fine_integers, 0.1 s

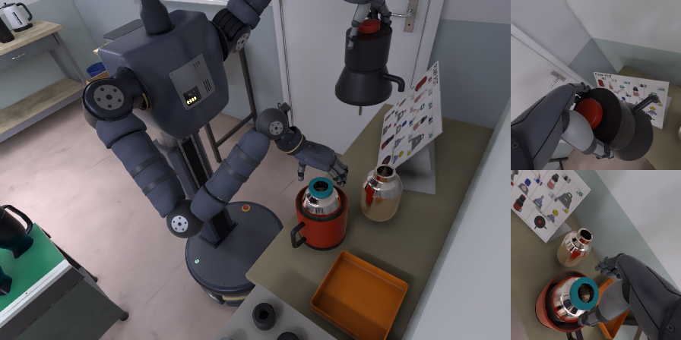R 496 32 254, 0 0 -100, 86 51 1, 88, tips 15 -5 124, 21 98 125, 4 98 125, -12 99 122, -28 99 105. L 470 325 505, 0 0 -100, -33 -94 0, 96, tips 14 8 123, 21 -114 118, 4 -112 123, -13 -108 121, -29 -106 101. Camera 785 -454 860, -53 48 -70, 77 61 -17
49552,3241,25439,15531,27280,75,8755,1492,-451,12424,2101,9797,12534,405,9811,12534,-1240,9903,12160,-2821,9889,10507,46984,32462,50502,30958,-5304,41,9600,1432,820,12329,2114,-11398,11836,374,-11231,12255,-1280,-10763,12108,-2856,-10637,10092

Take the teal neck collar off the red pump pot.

49516,3266,25462,15525,27278,86,8819,1509,-505,12392,2096,9815,12530,404,9784,12532,-1244,9884,12162,-2817,9875,10514,46948,32428,50608,30977,-5288,35,9095,1532,-4180,12129,1981,-8527,12492,474,-8532,12555,-1180,-10463,12208,-2850,-10641,10089
